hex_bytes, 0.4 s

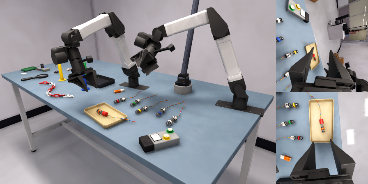R -226 308 840, 27 93 -25, -64 -2 -76, 50. L 15 220 796, -48 46 -75, -64 -77 -7, 50. Camera 1229, -2 37 93, 100 5 0

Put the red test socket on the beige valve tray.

done
